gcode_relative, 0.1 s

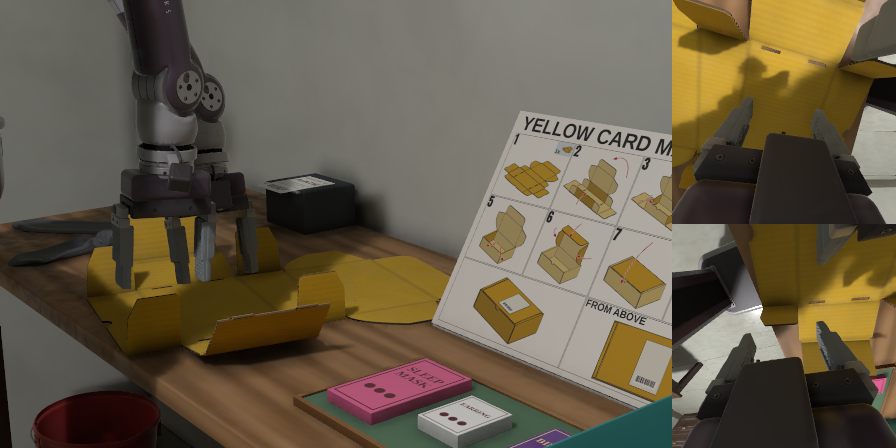R 341 -59 102, -8 1 -100, 99 -10 -8, 88. L 455 20 65, -3 -26 -97, -99 11 0, 84. Base. Camera -161 -1139 475, 55 79 -26, 82 -57 -1

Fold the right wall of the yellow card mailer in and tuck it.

T1 G91 G1 X-2.1 Y3.3 Z0.1 A-0.1 B0.0 C-1.2 S88.0
T2 G91 G1 X-0.4 Y1.1 Z0.0 A0.0 B0.0 C-1.1 S84.2
